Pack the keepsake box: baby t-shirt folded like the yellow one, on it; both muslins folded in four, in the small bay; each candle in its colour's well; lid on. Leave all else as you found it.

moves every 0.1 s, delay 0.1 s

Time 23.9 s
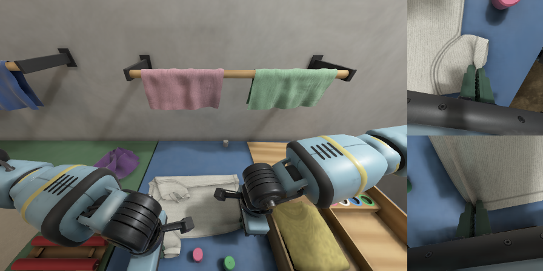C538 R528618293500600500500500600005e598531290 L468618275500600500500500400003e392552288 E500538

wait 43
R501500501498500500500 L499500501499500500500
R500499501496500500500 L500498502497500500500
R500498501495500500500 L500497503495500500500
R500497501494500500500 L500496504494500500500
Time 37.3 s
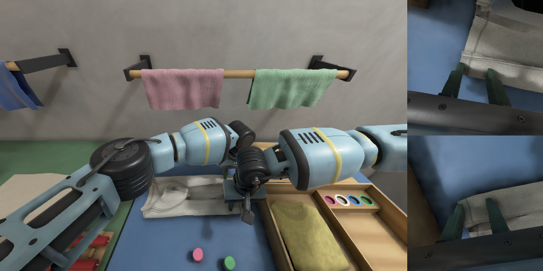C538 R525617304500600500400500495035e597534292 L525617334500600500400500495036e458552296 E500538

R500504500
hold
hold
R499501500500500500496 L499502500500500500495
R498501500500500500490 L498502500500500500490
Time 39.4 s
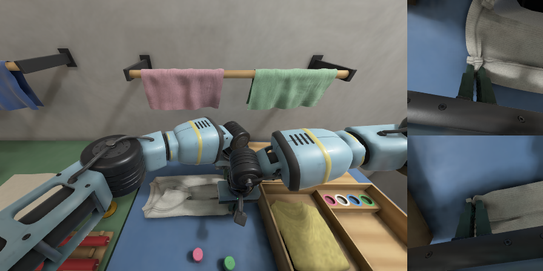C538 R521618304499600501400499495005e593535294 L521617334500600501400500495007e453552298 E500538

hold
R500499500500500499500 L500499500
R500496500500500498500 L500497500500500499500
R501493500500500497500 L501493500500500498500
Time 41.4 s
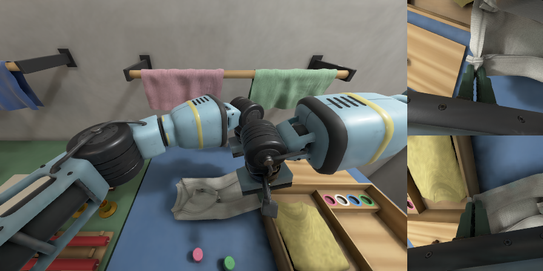C538 R540593300529596501404529494003e597518287 L540593330529596501404529495007e454544298 E500538

L500500500500500499500
hold
hold
hold
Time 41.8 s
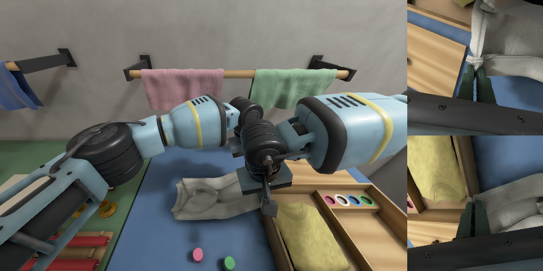C538 R540593300529596501404529494003e597518287 L540593330530596501405530495007e453544298 E500538

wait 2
Re501509502
Re503515503
R500500500e504516503 L499500500
R494499499e496511505 L493499499
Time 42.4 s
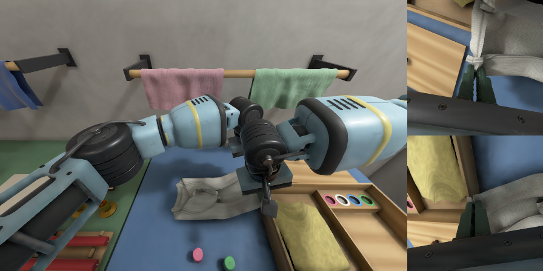C538 R540593300529596501404529494003e597521288 L540593330529596501405529495007e453544298 E500538

R487499498e487504507 L486499499
R481499498500501499500e482497508 L480499498
R479498497e479496508 L478498498
R478498497500500499500 L477498498500500499500
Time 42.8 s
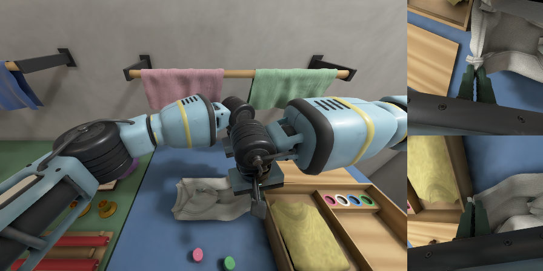C538 R533592299530596500405530495003e591522291 L532592330530596501405530495007e444544299 E500538

R477499498 L476499499
R476500499500500499500 L475500499499500499500
R475501499499500498500 L475501499499500498500e472500500
R475502499500500498500 L475502500500500498500
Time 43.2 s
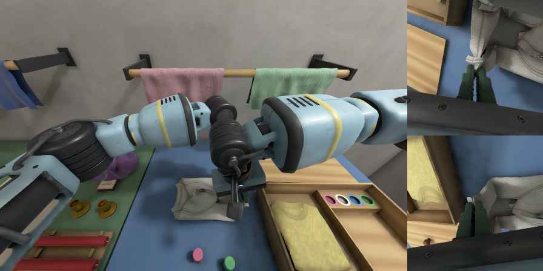C538 R524592299531595500405531495003e583522294 L523592329531595500405531494007e435545300 E500538

R474504500500500498500 L474504500500500498500
R474506500500500498500 L474507500500500497500
R474507500500500497500 L474507500500500497500
R474509500500500496500 L474509500499501497500
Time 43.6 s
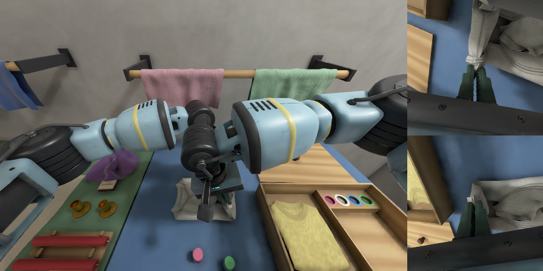C538 R511595299535594500406535495003e567524298 L510595329535594501407535494006e420548299 E500538

R473511500500500496500 L473510500499501496500
R473513500500500497500 L473512500500500496500
R474514500500500497500 L474514500500500496500e472508491
R477514500500500497500 L477515500500500497500
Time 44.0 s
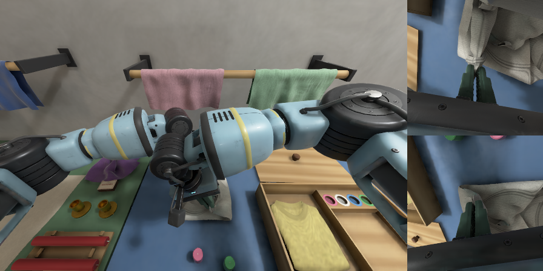C538 R500600299540592500408540495003e552529299 L499600329541591500409541495006e407552295 E500538

R479515500500500497500 L479515500500500497500
R482515500501499497500 L481515500500500497500
R484514500501499497500 L483514500
R486513500500500498500 L485513500500500498500
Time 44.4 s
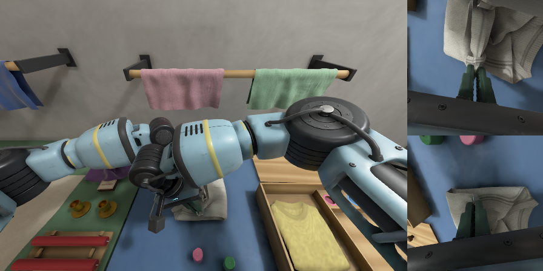C538 R492606299544590501411544495003e541534297 L491606329544590500410544495006e399556291 E500538

R487513500500500498500 L487513500500500498500
R489512500 L489512500500500498500
R491510500500500499500 L491511500
R495507500 L495507500500500499500
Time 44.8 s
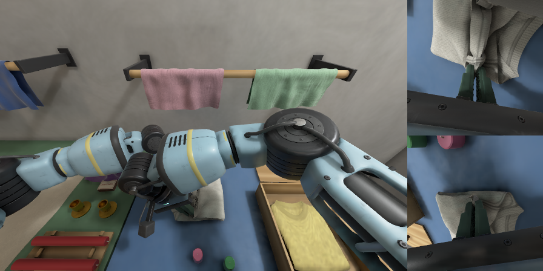C538 R487611299546589500411546495003e535538296 L486611329547589500412546495006e394560288 E500538

R498503500
hold
hold
hold
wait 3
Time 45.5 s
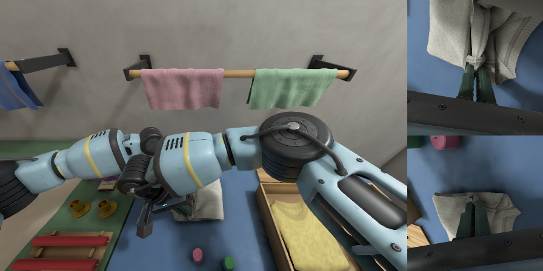C538 R486612299546589500411546495003e534538296 L485612329547588500412547495006e394560288 E500538

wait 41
R500501500500500500513 L500501500500500501510
R499501500500500502523 L499501500500500502520
R497502500500500504500 L497501500500500504500
R496502500500500506500e507498502 L496502501500500506500
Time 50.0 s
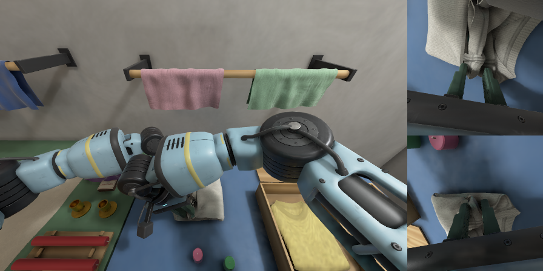C538 R486612299544590500411544495026e534538296 L485612329545589500411545495026e394560288 E500538

R495502500500500507500e507497502 L494502501500500507500
R493501501500500507500 L493501500500500508500
R492501500500500508500 L492501499500500508500
R491502499500500509500 L491502500500500509500
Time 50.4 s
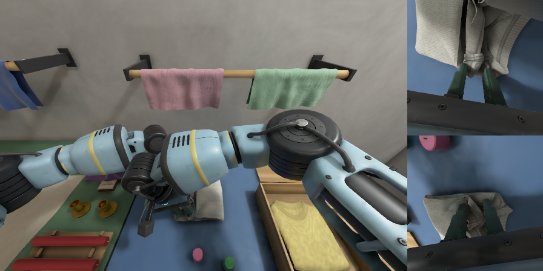C538 R483613299535594500407535495026e537538297 L482613329535594500406535495026e396558289 E500538

R489501500500500510500 L490501500500500510500
R488500501500500511500 L488500500500500511500
R486499500500500512500 L485499500500500511500
R484498500500500511500 L485497500500500511500e505487504
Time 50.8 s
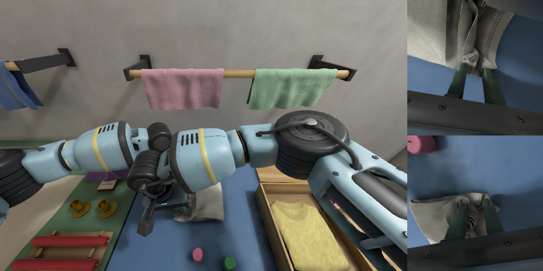C538 R478613299520598500402520495026e541539298 L477613329521598500402521495026e398555291 E500538

R489495500500500510500 L489496500500500511500
R495491500500500509500 L495491500500500510500
R502485500500500508500 L501485501500499508500
R505481499500500507503 L506480501500500506503
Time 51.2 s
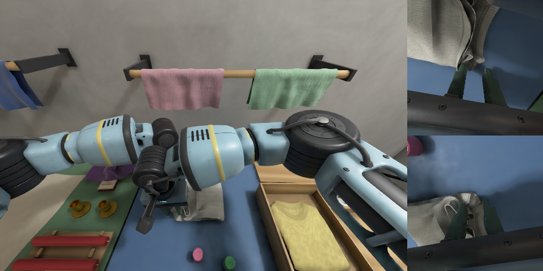C538 R475609299505600500400505495026e548538299 L474609329504600500400504495026e403548294 E500538

R508482500500502505500 L509482501500500504500
R511486500500504502504 L512486501500500503507
R517490500500505501500 L517490501
R523492499500505500504 L522492501500500500511
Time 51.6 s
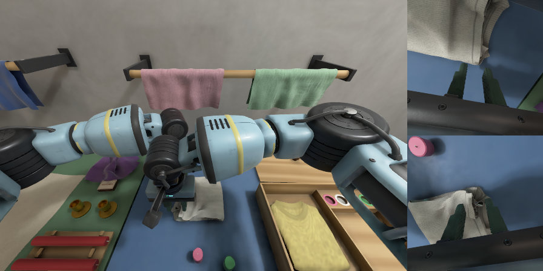C538 R480603298500600500400500499033e556535300 L479603330500600500400500495026e409545296 E500538

R527493499500505500500 L526494500
R528495499500505500503 L528495500500500500503e525494506
R527497500500505500500 L527496500
R524498500500504500500 L524498500
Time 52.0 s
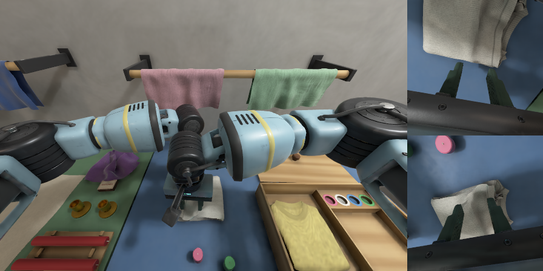C538 R491601298499600501400499507040e568533299 L490600330500600500400500495040e419543299 E500538

R515500500e512497498 L514500500
R505500500e503497499 L505500500
Re500499500
hold
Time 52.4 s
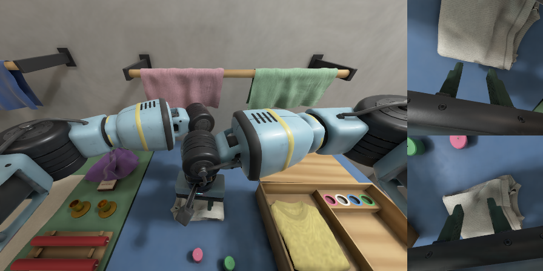C538 R495600298499600501400499509040e572531299 L494600330500600500400500495040e423543299 E500538

hold
R502500499500508500500 L502499500499500500500
R503501498501516501500 L503500500498500500500
R503500498502519502500 L504501500497501500500
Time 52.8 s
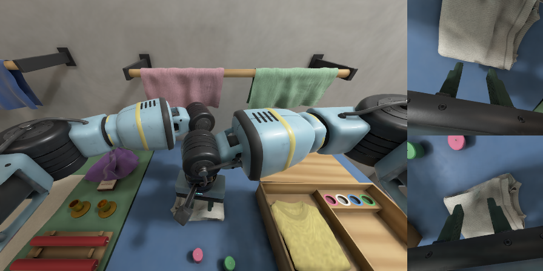C538 R496600297499600501402499520040e572531299 L495600330500600499400500495040e424543299 E500538

R504500498502520502497 L503501500498501500497
R504500498502520502500 L503500500498501500500
R503500498502519502500 L504500500498501500500
R503500498502519502500e503495499 L504500500497501500500
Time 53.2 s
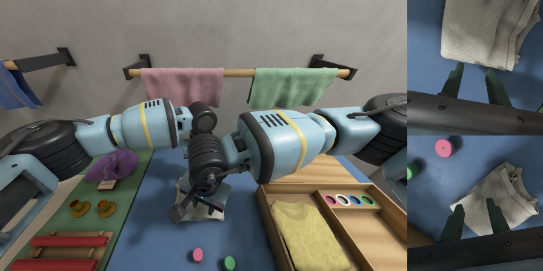C538 R497600297497600505410495544037e574531298 L496600330500600496400500496037e425543299 E500538

R503501499502519502500 L504501500
R503501499502519502500 L503501501498500500500
R504501498501519502500 L503501500497501500500
R504500498501519502500 L504500500497501500500
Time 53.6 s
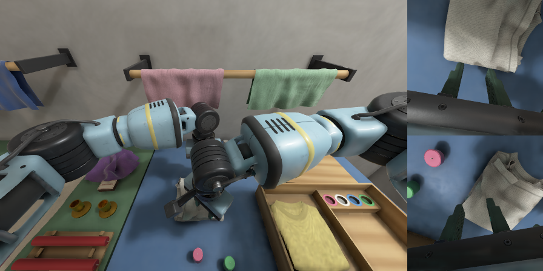C538 R499601296496600509429491570037e576530298 L498601330500600492400499497037e429544300 E500538

R503500499502519501500 L504501500498501500500
R503501500502519501500 L503501500498500500500
R503501499502519502497e499496499 L503501500498500499497
R503501499502520502500 L504501500497501500500
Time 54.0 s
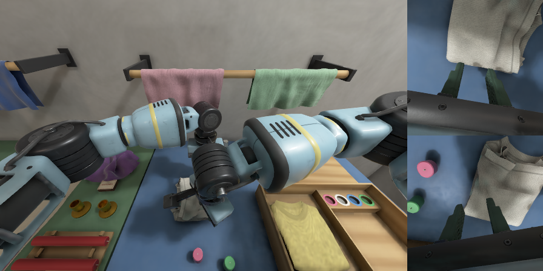C538 R500601296497599512449488585037e576530298 L499601330500599489400500498037e431545300 E500538

R503500499502520502500 L504501500497501500500
R504501499502519502500 L504500500498501500500
R504501500502519502500 L503500500498501500500
R503501500501519502500 L503501500498500500500
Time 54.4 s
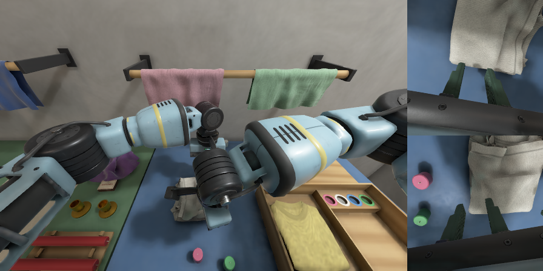C538 R502601296498599517480483597034e577529297 L501601330500599484400500500034e434546300 E500538

R503501500501519502500 L503501500
R503501500500519503500 L504501500499500500500
R503501500500519503500 L504501500
R504502501500519503500e501498499 L504502500
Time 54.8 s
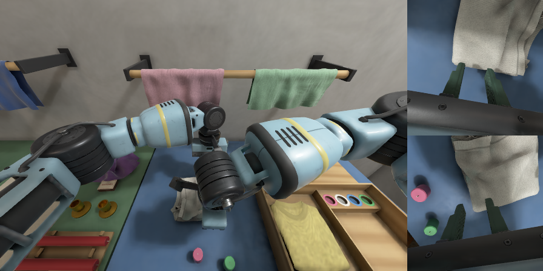C538 R503602296499598517505483598034e577530297 L503602330500598483400500499034e435546300 E500538

R504502501500518503500e502498499 L504501500
R503501501500518503500 L504502500
R503502501500519504500 L504502500
R503502501500519504500 L503502500
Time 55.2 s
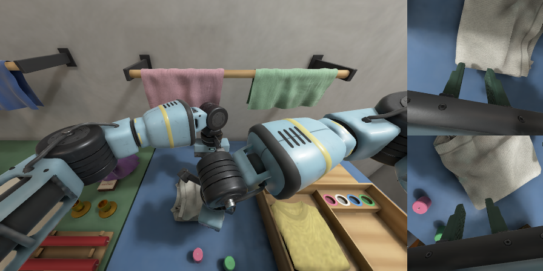C538 R505602296500598518537483592034e579530297 L504602330500598483400500500034e438547300 E500538

R504502501500518503500 L503502500
R503503501500518503500 L504503499
R503503501500519504500 L504503499
R503503502500519504500 L504503500
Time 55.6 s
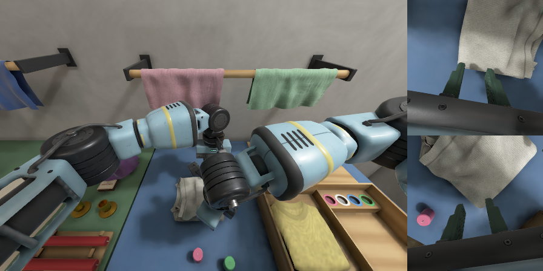C538 R506603296500598518558486580034e580531297 L506603330500598483400500500034e439547300 E500538

R503503502499519503500 L503503500
R503503501499518503500 L503504499
R503504501500518503500e503503500 L503504500
R502504501500519503500e502502500 L503504500e504499500
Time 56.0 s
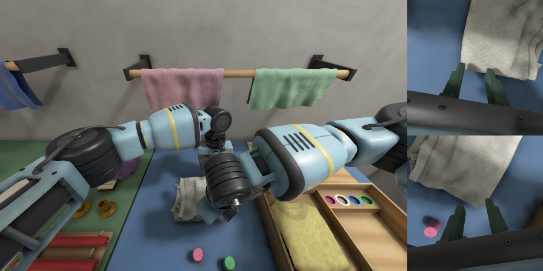C538 R507604297500598518581490558034e582533297 L507604329500599483400500500034e441548300 E500538

R502504501500519504500e503503499 L502503500
R501503502500519504500 L502502500
R502507501500519503500 L501508499
R502507502500518503500 L501507500
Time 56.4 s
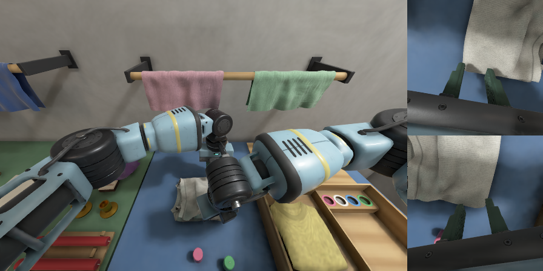C538 R508608298500598517595494532034e583537297 L508608330500598483400500500034e442549300 E500538

R501506502500518503500 L501506501
R501508501500519504500 L501508500
R501509500500518503500 L501509500
R501509500500512502500 L501510500
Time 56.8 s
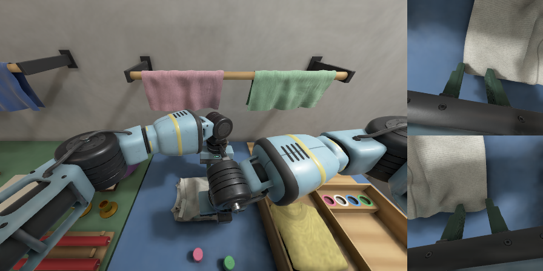C538 R508611298499598518600499508034e583540297 L508611330500598483400500500034e442550300 E500538

R500509500500505501500e499503501 L500509500
R500510500 L499509500
R499510500500500500500 L499508500
R499509500 L500508501
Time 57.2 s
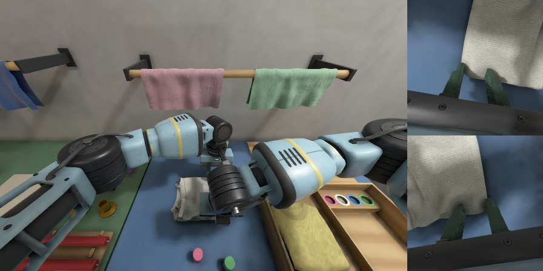C538 R509614298500598518600500500034e583542297 L509614330500598483400500499034e442552299 E500538

R500510500 L500510500
R501507500
L500502500
hold
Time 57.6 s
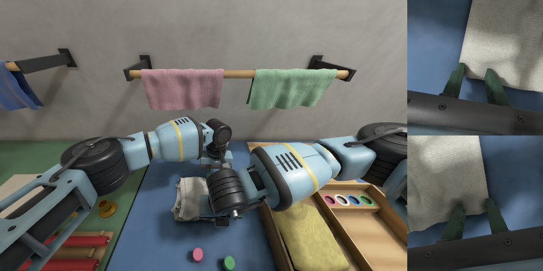C538 R508617298499598518600501500034e583544298 L509616330500599483400500499034e443554299 E500538

hold
R500502500500500500496 L499502500500500500496
R499502500500500500490 L499501500500500500490
R499502500 L498501500
R499503500499500499496 L498502500500500500496
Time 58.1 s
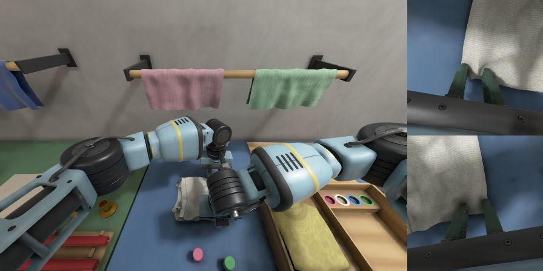C538 R508617298499598518600501500025e583544298 L508616330500599483400500500025e442554299 E500538

R498503500 L498502500
R498502500500500500495 L498502500500500500495
R498502500500500500500 L497502500
R498503501500500500495 L497502500500500500495
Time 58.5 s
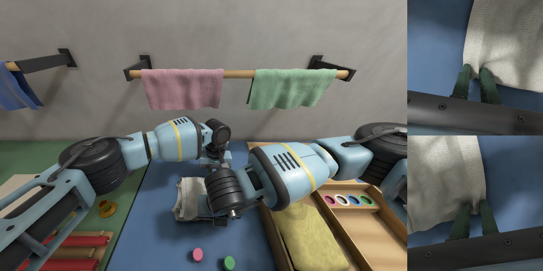C538 R507616298499598518600501500017e582544298 L508616330500599483400500499017e442554299 E500538

hold
R498502500499500499496 L498502501500500500496
R498502500 L497502501
R498503500500500500497 L497502500500500500496
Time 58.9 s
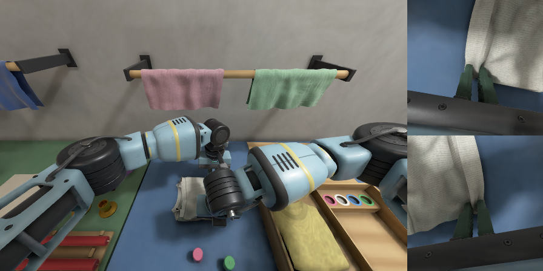C538 R507616298500598518600500500009e581544298 L507616330500599483400500500011e441554299 E500538

R498503500 L497502500
R498503500 L497502501
R497503500 L497502501
L497502500
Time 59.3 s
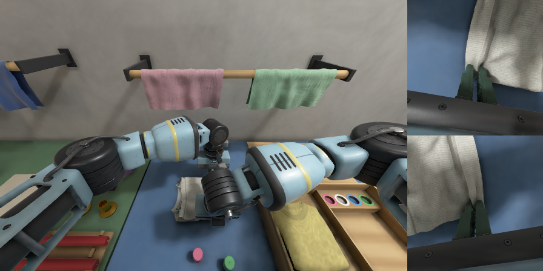C538 R506616298500598518600500500004e580544298 L506616330500599483400500500008e440554299 E500538

hold
hold
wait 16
R499499500 L499499501
R498495500 L498496501
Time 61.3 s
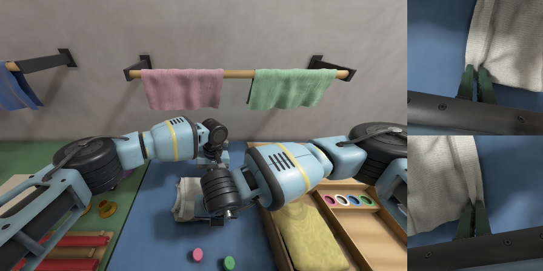C538 R505616298500598518600500500004e580544298 L506616330500599483400500500008e439554299 E500538

R498492499 L498492500
R498488499500499500500 L498489499
R498484499500497500500 L498485499500498500500
R498482499500496500500 L496483499500496500500e492488501
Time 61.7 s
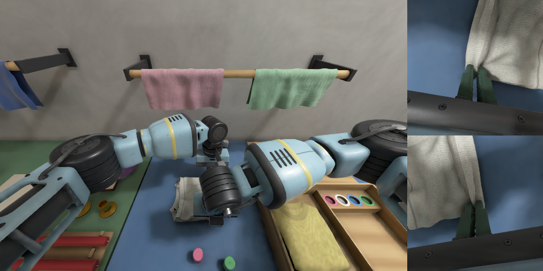C538 R505612298500598518600500501004e580541298 L505612329500599483400500499008e438552300 E500538

R497481497500494500500 L493481497500494500500
R497480497500492500500e502486499 L490481496500492500500
R497481496499491500500e500485498 L488480495500491500500
R497481495499491500500 L486480495500491500500
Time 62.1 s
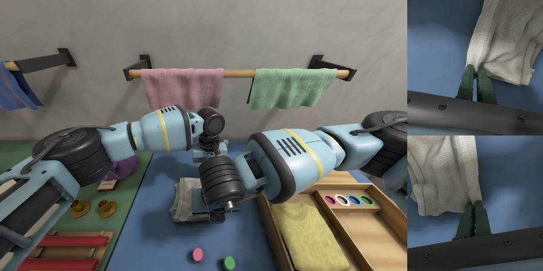C538 R504605297498598518600500509004e580537298 L502605328501599483400500491008e433548300 E500538

R497483496500493500500 L487482495500493500500
R498487496500494500500 L488488495499495500500
R498491498 L493491497499497500500
hold
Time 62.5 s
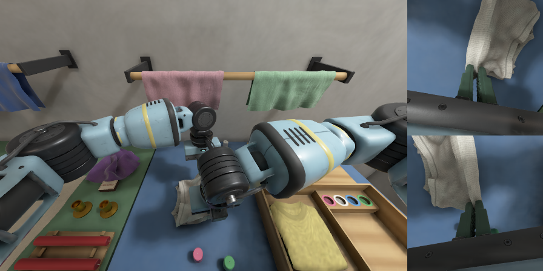C538 R502598296496598517598500521004e580534298 L496598327503599484402500480008e425545300 E500538

R500500500 L500500500
hold
hold
hold
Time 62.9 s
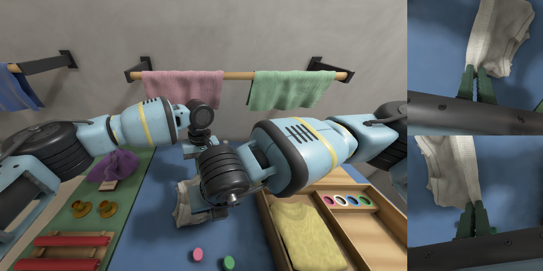C538 R502598295496598517598500521004e580534298 L496598326503598483402500479008e425545300 E500538

R500496499500497500500 L497496498500496500500
R501492499500493500500 L494492497500493500500
R502490499500491500500 L492490496500491500500
R502490498500491500500 L492490495500491500500
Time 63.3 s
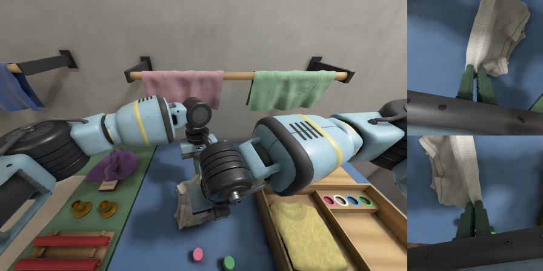C538 R503595295494598517596500529004e582532297 L494595325505599483404500471008e422543299 E500538

R503490498500490500500 L491489495500490500500
R503489499500490500500 L491488495500489500500
R503487500500489500500 L491488494500489500500
R504487499500488499500 L491488493500489500500
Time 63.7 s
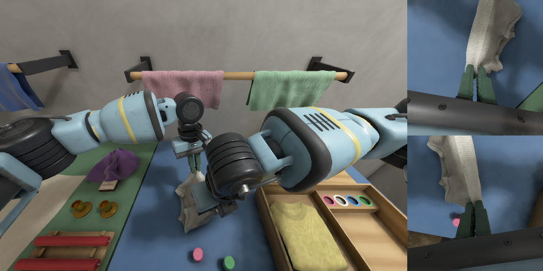C538 R504591295492598516590501543004e585530296 L490590323507599485410500457007e416541298 E500538

R505487499500487500500 L492487493500488500500
R505487500500487500500 L494486493500487499500
R505486500500486500500 L495486492500486499500e488489496
R506486500500486500500 L496486492500485500500
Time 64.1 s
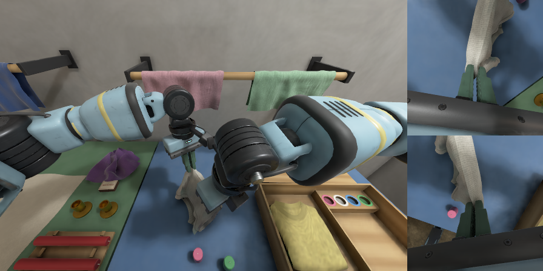C538 R506585295489598514580500560004e589528294 L487585320511599487420500440007e410538296 E500538

R507486501500484500500 L498486491500484500500
R508485503500483500500 L500485491500483500500
R509485504500482500500e513495493 L500485490500482500500
R510485506500482500500 L500485490499481500500
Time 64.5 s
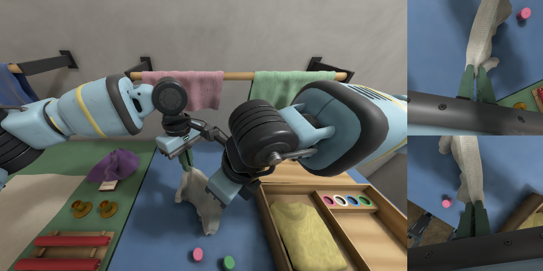C538 R509579295486598511565500576003e593528292 L487579316513599490435500424007e407535295 E500538

R511485508501481500500 L499485489499481500500
R511485509501481500500 L500485489500481500500
R511486509500481499500e506501496 L500486490500481499500e493487495
R511487510500481499500e509499495 L500487490500482499500
